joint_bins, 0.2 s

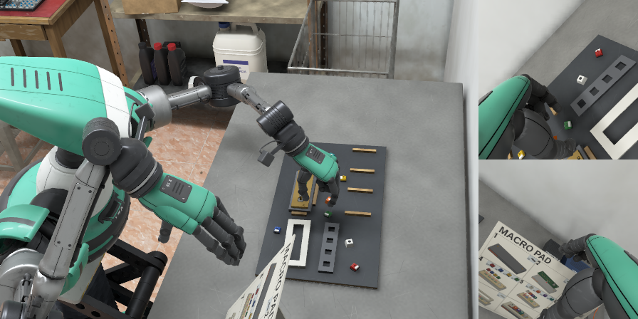R joints 138 54 -62 91 -92 114 -145, 469 -279 387, 0 0 -100, 100 0 0, 96, tips 15 -12 123, 21 106 124, 4 106 125, -13 107 122, -28 104 102. L joints 93 51 -65 110 62 -81 45, 580 146 74, 0 0 -100, -98 19 0, 30, tips 15 -12 125, 15 -71 126, 6 -43 74, -10 -41 66, -21 -39 59. Torso joints 146. Base. Camera 743 -859 1077, -25 72 -65, 97 24 -10

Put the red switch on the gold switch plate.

128 128 128 128 128 128 128 255 128 128 128 128 128 128 128 128 128 128 128 128 128 128 128 130 109 126 108 129 132 113 48 128 123 128 128 128 128 128 128 128 128 128 128 128 128 128 128 128 128 128
